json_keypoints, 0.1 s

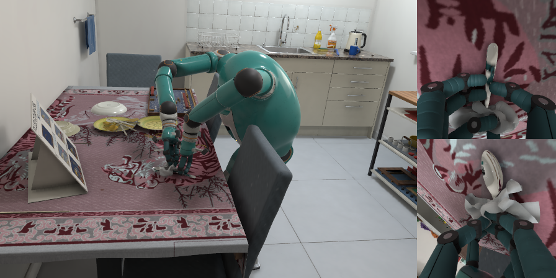R 459 285 45, 7 65 -76, -62 -57 -54, 0, tips 0 -4 145, 12 6 148, -12 3 148. L 419 308 7, 17 5 -98, 50 86 13, 2, tips 0 12 130, 12 -8 130, -12 -7 130. Base. Camera 744 1533 690, -30 -87 -38, -95 31 6
{"right": {"points": [450.8, 207.4, 136.5, 465.2, 290.7, 50.8, 452.7, 279.3, 40.0], "thumb": [0.0, -4.1, 144.8], "index": [11.5, 5.6, 147.8], "middle": [-11.5, 2.9, 147.8]}, "left": {"points": [398.2, 302.4, 124.6, 424.3, 317.5, 7.9, 413.1, 298.1, 5.1], "thumb": [0.0, 12.4, 130.5], "index": [11.5, -7.6, 130.4], "middle": [-11.5, -6.7, 129.9]}, "base": [0.0, 0.0, 0.000]}

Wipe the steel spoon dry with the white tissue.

{"right": {"points": [456.7, 212.1, 133.4, 471.6, 295.5, 47.8, 459.2, 284.2, 37.0], "thumb": [0.0, 20.6, 129.0], "index": [11.5, -17.5, 135.1], "middle": [-11.5, -19.4, 134.8]}, "left": {"points": [398.3, 302.4, 124.5, 423.6, 316.4, 7.7, 413.7, 299.1, 5.2], "thumb": [0.0, 8.2, 127.4], "index": [11.5, -5.6, 129.0], "middle": [-11.5, -4.3, 129.2]}}
